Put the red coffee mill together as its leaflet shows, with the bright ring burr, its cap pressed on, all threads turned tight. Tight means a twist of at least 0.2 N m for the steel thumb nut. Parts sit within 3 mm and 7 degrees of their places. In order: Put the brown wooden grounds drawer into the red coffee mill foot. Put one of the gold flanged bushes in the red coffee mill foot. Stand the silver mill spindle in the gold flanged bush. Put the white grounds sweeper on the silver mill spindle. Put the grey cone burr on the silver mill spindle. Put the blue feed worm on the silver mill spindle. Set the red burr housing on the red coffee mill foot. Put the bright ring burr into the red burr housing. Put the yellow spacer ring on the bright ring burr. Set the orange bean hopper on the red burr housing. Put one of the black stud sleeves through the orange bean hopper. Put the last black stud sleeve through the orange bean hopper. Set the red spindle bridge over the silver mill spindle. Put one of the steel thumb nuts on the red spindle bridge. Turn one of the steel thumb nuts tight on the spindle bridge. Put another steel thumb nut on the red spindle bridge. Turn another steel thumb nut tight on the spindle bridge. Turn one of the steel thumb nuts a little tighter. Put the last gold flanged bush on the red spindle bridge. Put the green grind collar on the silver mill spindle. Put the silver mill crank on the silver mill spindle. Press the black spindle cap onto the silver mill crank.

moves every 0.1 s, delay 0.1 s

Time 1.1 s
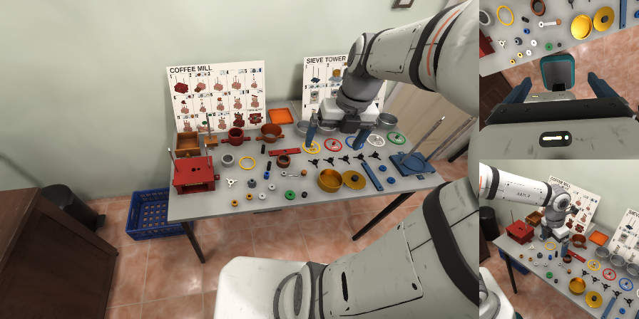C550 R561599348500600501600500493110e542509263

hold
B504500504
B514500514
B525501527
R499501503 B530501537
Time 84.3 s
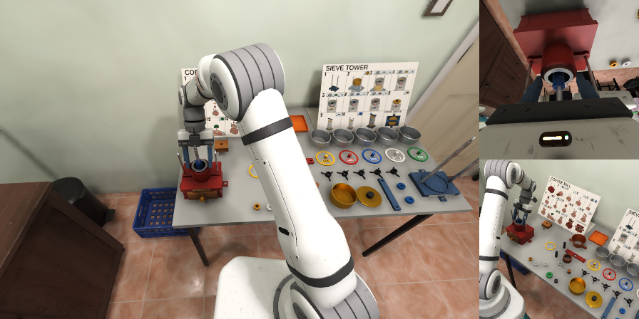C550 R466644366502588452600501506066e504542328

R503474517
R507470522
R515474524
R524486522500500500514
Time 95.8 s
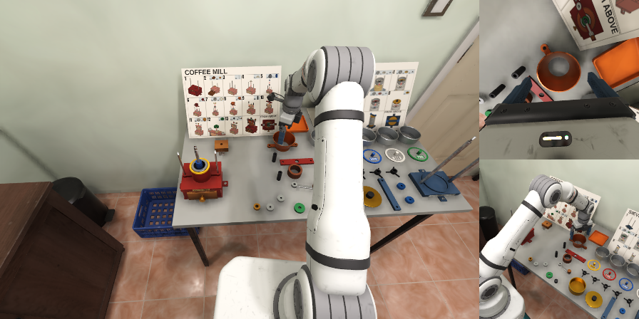C550 R549659421499600502544499590110e545549344

R500521499
R500517499
R500510499
R500505500
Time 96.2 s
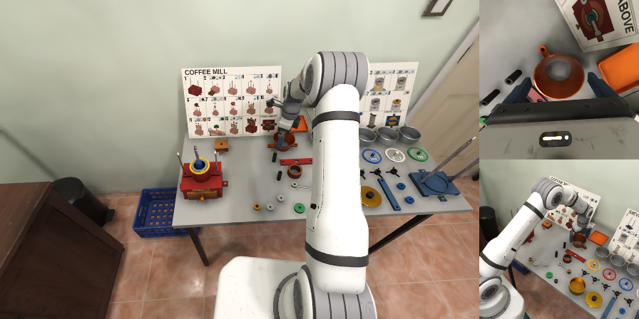C550 R549666421499600501544499590110e546552346

hold
hold
R500499500500500499477
hold
hold
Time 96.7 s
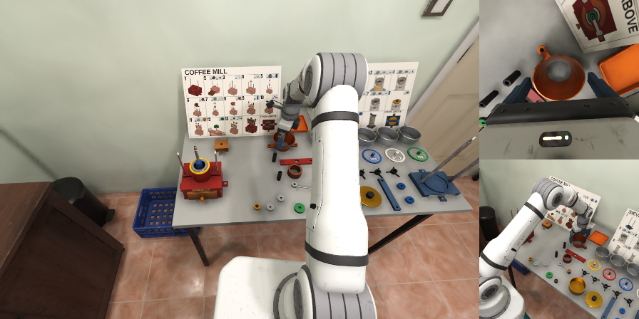C550 R549666421500600501544499590102e545553346

hold
hold
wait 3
R495492497
R490483493
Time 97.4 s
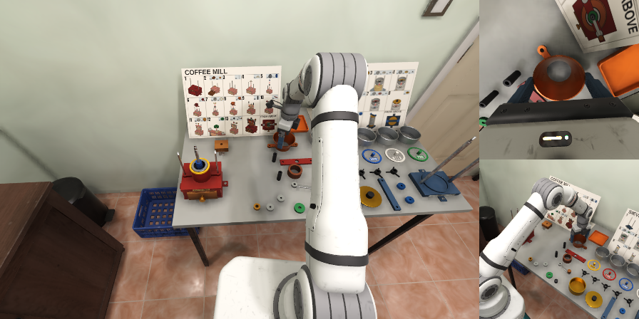C550 R549666420500600501544499590096e545552346

R482470489
R477461485
R471456482
R467455479
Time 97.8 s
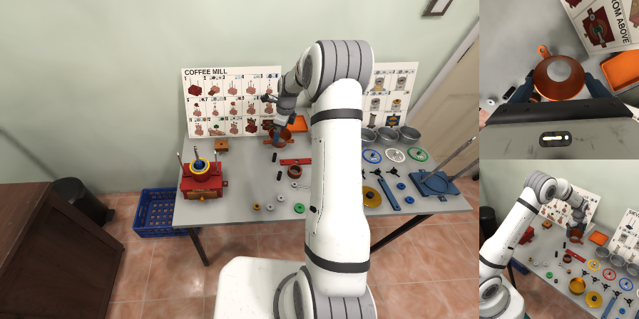C550 R538650414500600502544498590096e540542338

R464456478
R462458477
R460461476
R459464475
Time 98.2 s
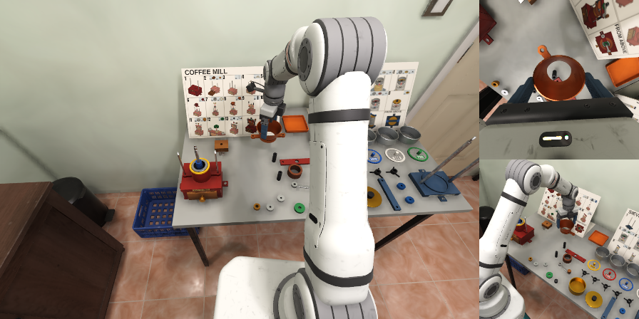C550 R525635405500600502544498590096e534531325

R458466474
R457469473
R455470472
R454472472
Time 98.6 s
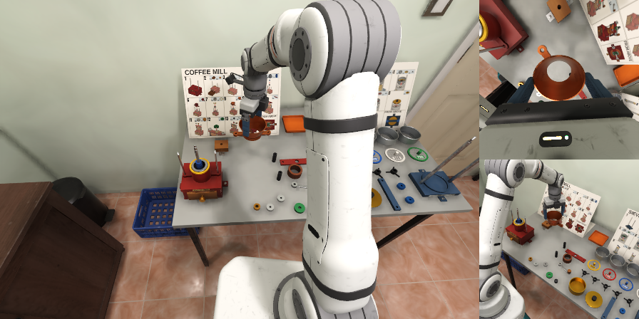C550 R505621393500600502544498590096e528523314

R454472472
R455473472
R455473472
R455473472
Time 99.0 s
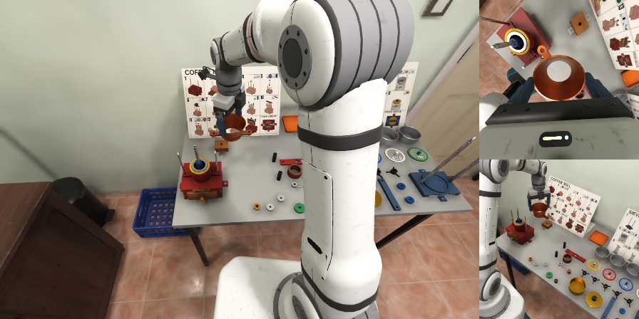C550 R487611382500600501544499590096e524519304

R456473473
R458475474
R465482479
R473492484
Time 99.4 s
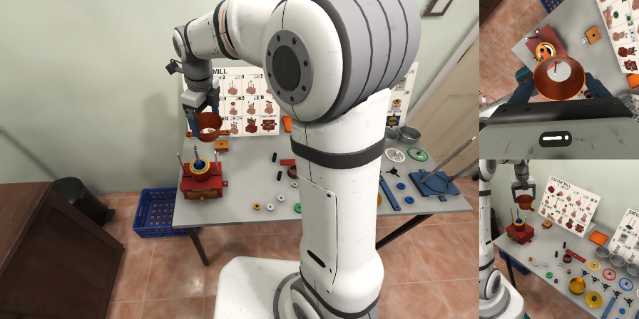C550 R472602372500600501544499590096e520517297

R484504491
R492511495
R498510498
R500505499
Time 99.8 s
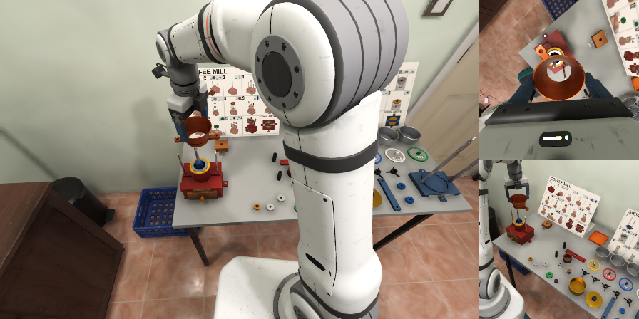C550 R468605370500600501544499590096e518518297

hold
hold
hold
R498503498500501500500
R496507496500502500500
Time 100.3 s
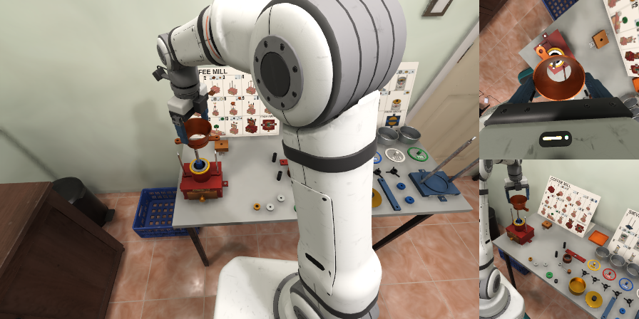C550 R468607369500600501545499589096e518518297

R494511494500504500500
R495512493500504500500
R497514495500503500500
R499515498
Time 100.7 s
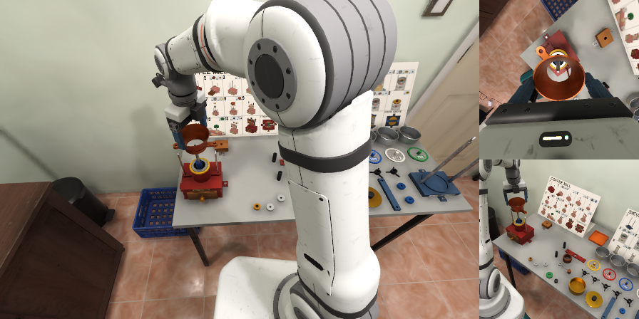C550 R466612367500600501549499587096e517518298

R500513500
R500510500
R500507500
R500506500
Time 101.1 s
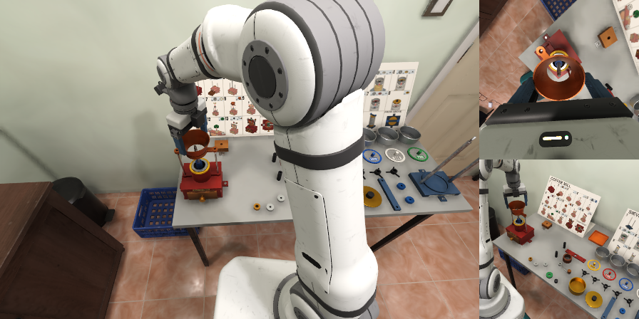C550 R466617368500600501549499587096e515519299

hold
hold
R500499499
hold
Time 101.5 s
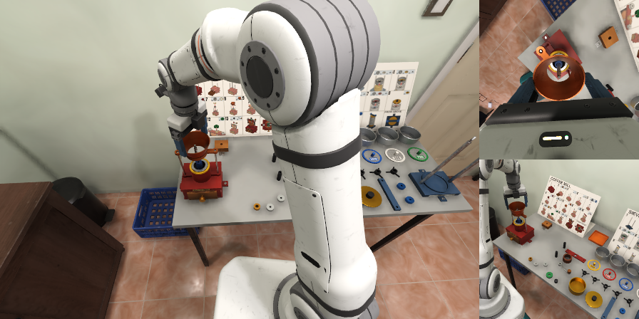C550 R466618367500600501549499587096e515519299

hold
R500508500
R500518500
R500530500
R500533500
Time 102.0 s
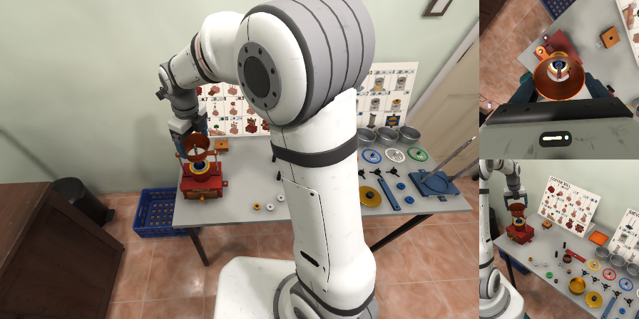C550 R466622367500600501549499587096e514521302

R501528500
R501519500
R501512500
R500509499
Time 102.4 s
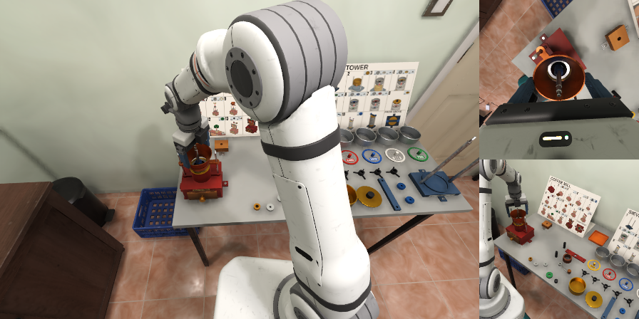C550 R466634368500600501549499587096e511523305

hold
hold
hold
R500501500500500500512
hold
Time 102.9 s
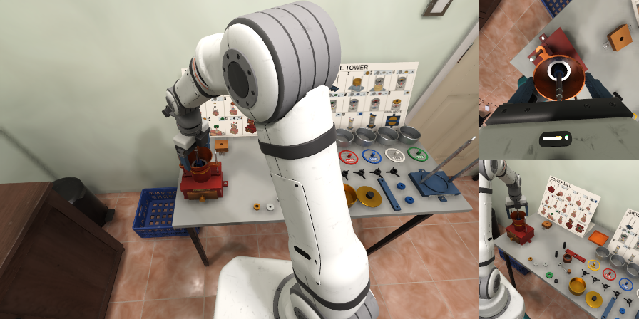C550 R466635368500600501549499587096e511524306

hold
hold
hold
hold
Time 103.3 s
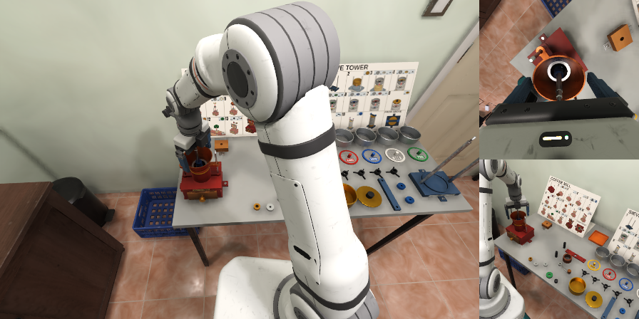C550 R466635368500600501549499587108e511524306

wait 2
R500491500
R501480500
R503466500500499500500
R507459500500498500500
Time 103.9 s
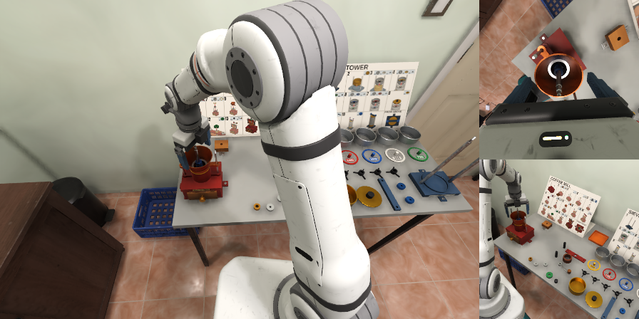C550 R466628368500600501548499587108e513522303

R516462502500497500500
R525472503500495500460
R536490504500492500460
R543507504500490500460
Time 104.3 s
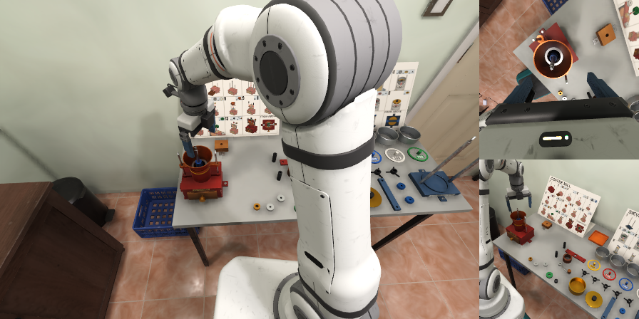C550 R476617369499600501542499591106e520517298

R548522504500490500460
R548529505500490500460
R547533504500490500460
R546533504500489499460
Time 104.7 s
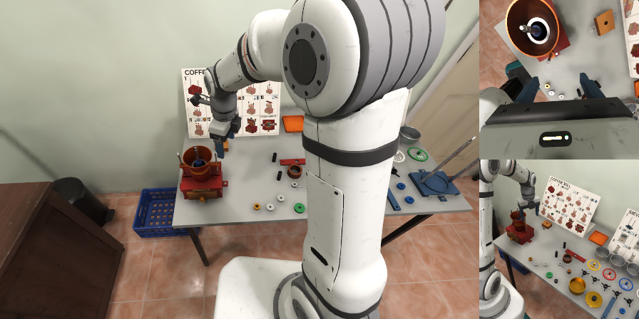C550 R497629371499600501527499596066e526517300

R547533504500490499460
R547533505500490499500
R547534504500490500500
R546534504500490500500
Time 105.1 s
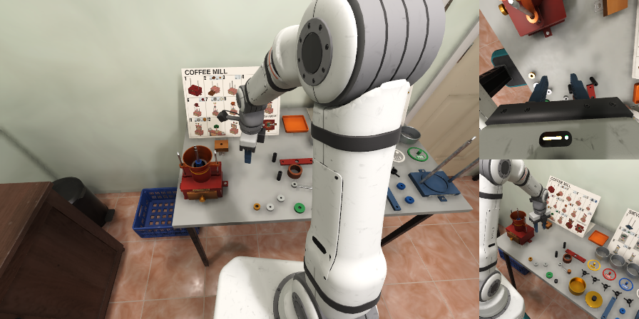C550 R514641373499600501515499599034e530519307

R547534504500490500500
R546533505500490499500
R543530504501490499500
R538527503501491499500
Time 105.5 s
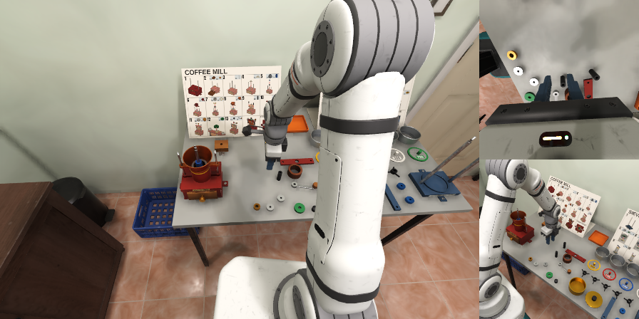C550 R534656375500600501499499600030e537524316

R529521502500494500500
R520514502500496500500
R510507501
R504503500
